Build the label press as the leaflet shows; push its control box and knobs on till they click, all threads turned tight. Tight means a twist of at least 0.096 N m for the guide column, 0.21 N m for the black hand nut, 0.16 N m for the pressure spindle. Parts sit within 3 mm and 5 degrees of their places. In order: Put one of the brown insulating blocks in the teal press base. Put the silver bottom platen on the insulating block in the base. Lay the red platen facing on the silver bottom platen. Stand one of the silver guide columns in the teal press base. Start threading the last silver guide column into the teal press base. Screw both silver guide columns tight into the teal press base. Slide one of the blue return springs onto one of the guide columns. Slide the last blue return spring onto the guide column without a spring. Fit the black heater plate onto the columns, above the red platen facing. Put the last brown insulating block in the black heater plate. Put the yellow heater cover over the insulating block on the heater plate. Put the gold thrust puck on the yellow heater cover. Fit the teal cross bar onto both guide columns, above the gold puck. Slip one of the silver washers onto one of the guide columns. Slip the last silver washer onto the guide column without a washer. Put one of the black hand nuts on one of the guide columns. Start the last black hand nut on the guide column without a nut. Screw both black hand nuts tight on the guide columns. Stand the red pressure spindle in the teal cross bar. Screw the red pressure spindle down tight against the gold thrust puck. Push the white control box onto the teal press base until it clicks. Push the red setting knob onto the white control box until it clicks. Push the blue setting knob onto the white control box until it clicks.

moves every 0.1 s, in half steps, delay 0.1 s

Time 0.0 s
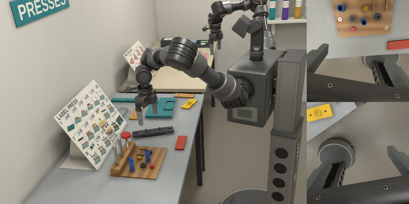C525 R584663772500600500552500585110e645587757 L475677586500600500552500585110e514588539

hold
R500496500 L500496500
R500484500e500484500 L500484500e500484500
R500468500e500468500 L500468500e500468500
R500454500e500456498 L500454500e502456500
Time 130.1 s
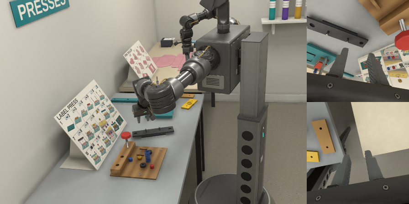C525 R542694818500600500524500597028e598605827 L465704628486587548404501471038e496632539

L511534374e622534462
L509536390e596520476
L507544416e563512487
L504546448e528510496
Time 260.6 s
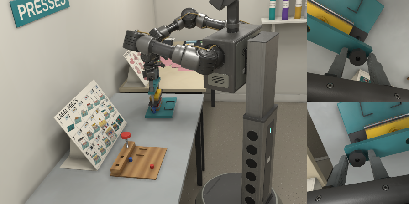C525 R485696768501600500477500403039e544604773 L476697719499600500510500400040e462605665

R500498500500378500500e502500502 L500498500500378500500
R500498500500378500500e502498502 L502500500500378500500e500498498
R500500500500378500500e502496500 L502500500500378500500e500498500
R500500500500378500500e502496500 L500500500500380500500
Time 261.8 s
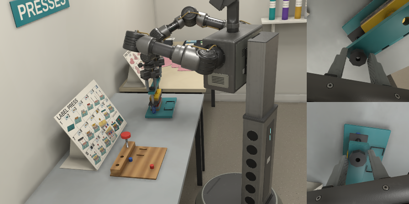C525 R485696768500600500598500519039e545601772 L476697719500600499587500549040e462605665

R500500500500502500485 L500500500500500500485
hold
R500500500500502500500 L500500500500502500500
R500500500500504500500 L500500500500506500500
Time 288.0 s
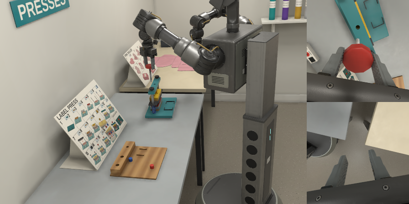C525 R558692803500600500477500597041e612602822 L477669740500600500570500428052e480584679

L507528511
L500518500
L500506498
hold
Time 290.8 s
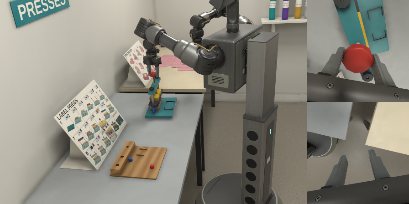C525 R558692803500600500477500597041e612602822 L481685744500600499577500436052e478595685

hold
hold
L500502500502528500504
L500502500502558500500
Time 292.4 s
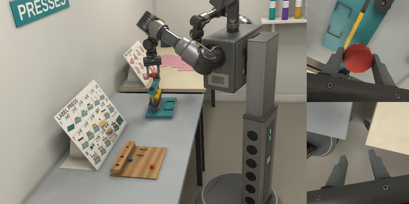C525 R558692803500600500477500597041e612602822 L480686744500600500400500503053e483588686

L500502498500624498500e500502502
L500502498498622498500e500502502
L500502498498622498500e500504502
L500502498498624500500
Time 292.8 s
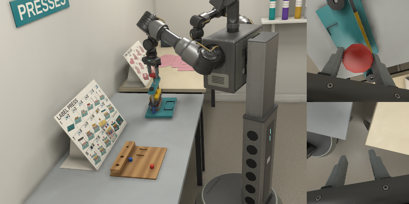C525 R558692803500600500477500597041e612602822 L480686744500600500439500579053e483588686

L500502498498624500500
L500502498498616500500
L500502498498572500500
L500502498498528500500
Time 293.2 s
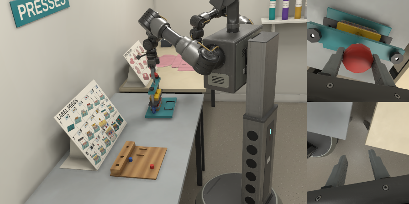C525 R558692803500600500477500597041e612602822 L480686744500600500518500598053e485585687

hold
hold
L500500500500500500500
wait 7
L500500500500500500510
L500502498
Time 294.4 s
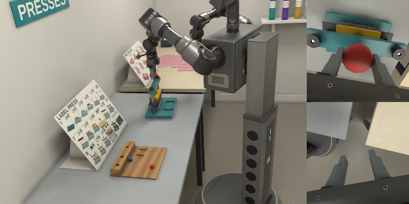C525 R558692803500600500477500597041e612602822 L480686744500600500524500597053e486585687

L500502498498498500500
L500502498
L500500500500494500500
L500500500500480500500
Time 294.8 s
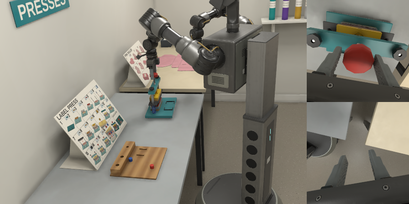C525 R558692803500600500477500597041e612602822 L480686744500600499523501597063e486585687

L500500500500460500500
L500500500500428500500
L500500498500396500500
L500500498500382500500
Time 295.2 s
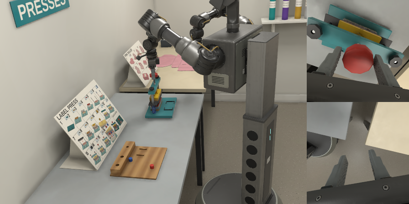C525 R558692803500600500477500597041e612602822 L480686744500600500493500600063e484587687

L500500500500378500500
L500500500500380500500
L500500500500378500500
L500500500500378500500
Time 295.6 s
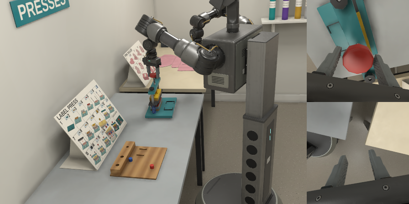C525 R558692803500600500477500597041e612602822 L480686744501600500420501559063e480593685

L500500500500380500500
L500500500500378500500
L500500500498378500500e498508502
L500500500498376500500e502498500
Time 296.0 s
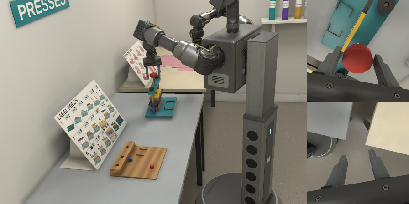C525 R558692803500600500477500597041e612602822 L480686744501600500401501487063e476599684

L502498500500376500500e502494500
L502500500500378500500e500500500
L500500500500380500500e500500500
L500502498500378500500e500500500
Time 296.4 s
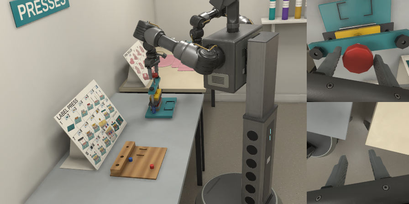C525 R558692803500600500477500597041e612602822 L481686744500600500457501410063e476598684

L500500500500376500500e500500500
L500498500500378500500e502496500
L500500500500378500500e502500502
L500500498500378500500e500500500
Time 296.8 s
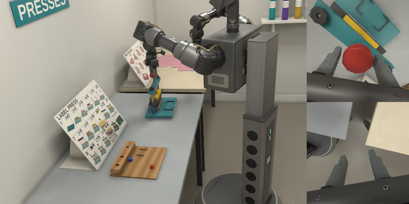C525 R558692803500600500477500597041e612602822 L480686744500600501543501410063e476598684

L500500498500378500500e502500502
L500498500500378500500e500502502
L500500500500386500500e504496502
L500500500500428500500
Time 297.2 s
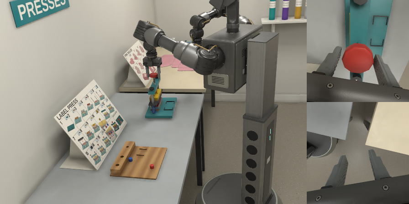C525 R558692803500600500477500597041e612602822 L480686744499600500597501476063e476598685

L500500500500470500500
hold
hold
L500500498500502500485
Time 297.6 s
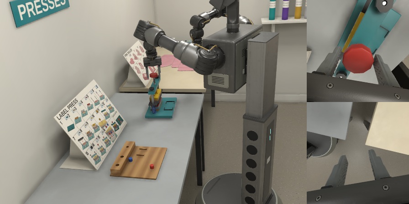C525 R558692803500600500477500597041e612602822 L480686744499600500600501509063e477598685

hold
L500500500500504500500
L500500500500506500500
L500500500500520500500
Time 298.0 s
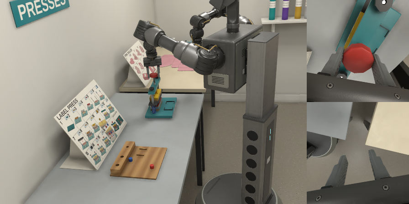C525 R558692803500600500477500597041e612602822 L480686744499600500600501506053e477598685

L500500500500540500500e506486501
L500500500500574500494
L500500500500602500500
L500500500500618500500e516474503
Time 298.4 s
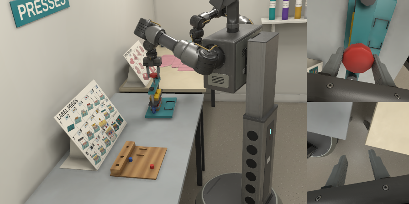C525 R558692803500600500477500597041e612602822 L480686744499600500595501468053e478596685

L500500500500622500500
L502500500500624500500
L502500500498622500500
L502500500500624500500
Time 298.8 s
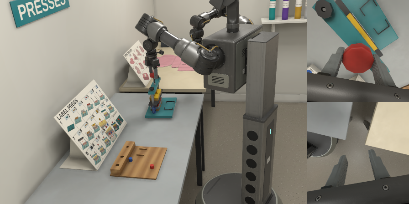C525 R558692803500600500477500597041e612602822 L480686744500600501536501407053e481591685

L502500498500622500500e504496502
L502500498500622500500e498504500
L502500498500622500500e500502502
L502500498500622500500e500502502
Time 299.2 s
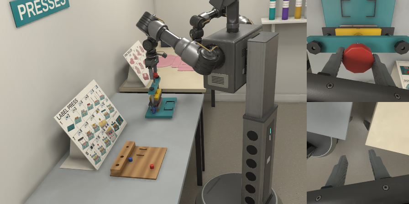C525 R558692803500600500477500597041e612602822 L480687744501600501461501408053e482589686

L502500498500620500500e502500502
L500500498500620500500e502500500
L500500498500622500500e500502500
L500500498500624500500e498502500
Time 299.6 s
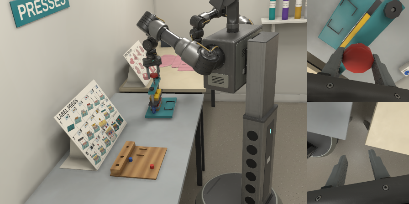C525 R558692803500600500477500597041e612602822 L480687744501600500402501482053e483589686

L500500498500622500500e500498500
L500500498500622500500e500500500
L500500498500622500500e498502498
L498500498500622500500e500500498
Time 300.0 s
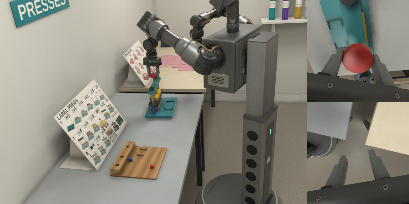C525 R558692803500600500477500597041e612602822 L481687744500600499424501565053e483589687

L498500498500622500500e500498498
L500500498500622500500
L498500498500612500500
L498500498500572500500
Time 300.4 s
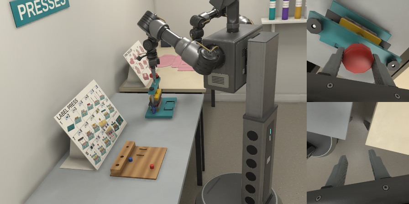C525 R558692803500600500477500597041e612602822 L481687744500600499501501600053e484588687

L498500498500530500500
hold
hold
L498500498500498500510
hold
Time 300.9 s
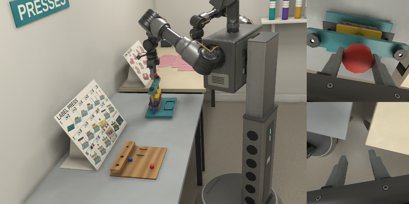C525 R558692803500600500477500597041e612602822 L481687744500600499523501597053e485586687

hold
L498500498500494500500
L498500498500478500500
L498500498500458500500
L500500500502426500500
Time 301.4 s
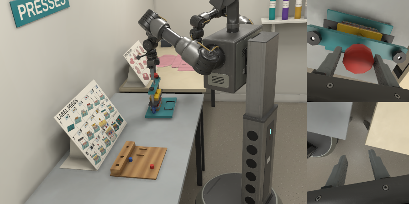C525 R558692803500600500477500597041e612602822 L480687744500600499513501599063e485587687

L500500500500396502500
L500498500500382500500
L502500502500380500500
L500500500500378500500
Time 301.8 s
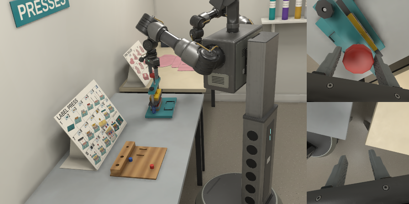C525 R558692803500600500477500597041e612602822 L480687744500600499452501588063e481591686

L500500500500378500500
L500500500500380500500
L500500500500378500500
L502500498500376500500e494512499
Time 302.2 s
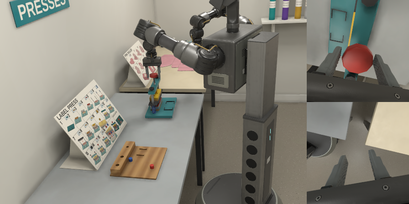C525 R558692803500600500477500597041e612602822 L480687744501600500400501508063e477597685

L500500500500378500500e498504500
L500500500500380500500e502498502
L500500500500378500500e500500500
L500500500500378500500e500498500
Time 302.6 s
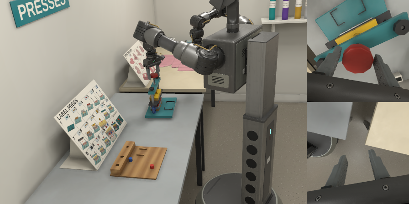C525 R558692803500600500477500597041e612602822 L480687744501600500423501436063e476599685

L500500500500378500500e500500500
L500500498500378500500e500500500
L502500498500378500500e502498500
L500498500500378500500e500500500
